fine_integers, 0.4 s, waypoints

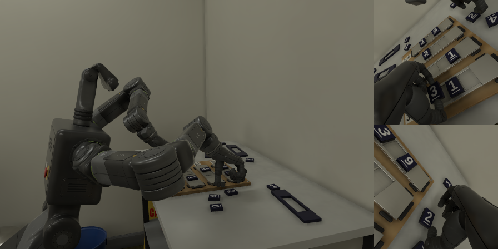R 479 -361 26, -2 -20 -98, 100 -8 0, 27, tips 16 18 107, 16 76 107, 6 44 74, -10 41 66, -21 40 59. L 351 -138 38, 0 0 -100, -98 20 0, 19, tips 17 -23 107, 17 -69 107, 6 -45 63, -10 -42 56, -22 -42 51. Base. Camera -46 -1084 404, 45 88 -19, 89 -46 -3
47938,-36083,2620,22025,20252,-2264,2727,1634,1777,10687,1616,7622,10722,647,4387,7444,-981,4052,6603,-2143,3955,5918,35138,-13828,3762,19876,-24329,-42,1906,1723,-2280,10677,1728,-6921,10738,627,-4452,6298,-1013,-4249,5622,-2197,-4201,5117,0,0,0

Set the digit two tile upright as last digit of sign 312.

47941,-36024,330,22030,20252,-2265,2732,1630,1771,10693,1607,7527,10809,649,4380,7313,-984,4044,6534,-2086,3959,5862,35145,-13798,1852,19939,-24358,-8,404,1789,-3332,10325,1907,-5805,10296,627,-4454,6290,-1022,-4265,5589,-2123,-4111,5107,-36,56,0
